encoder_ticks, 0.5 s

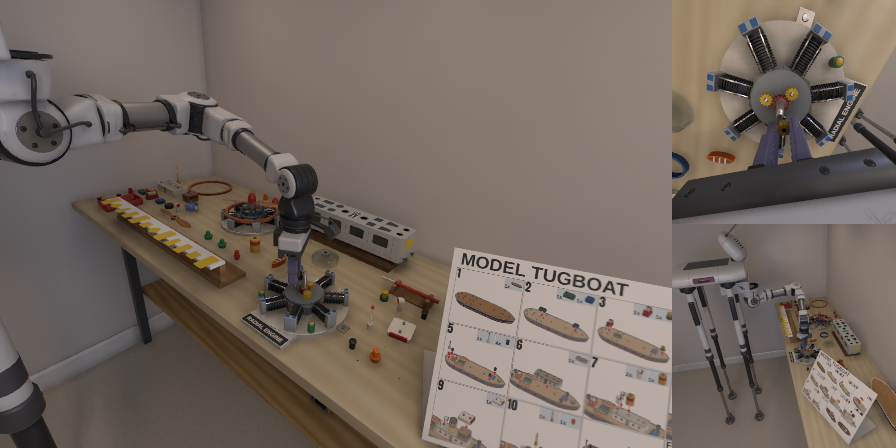R joints -18 91 104 115 95 77 143, 583 -271 80, 0 0 -100, -86 -50 0, 15. Torso joints 669. Base. Camera 120 -696 501, 75 52 -41, 60 -80 8
1839,3085,3230,3359,3128,2923,3670,15,669,0,0,2048

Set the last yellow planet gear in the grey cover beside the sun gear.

1845,3081,3234,3351,3132,2920,3669,9,669,0,0,2048
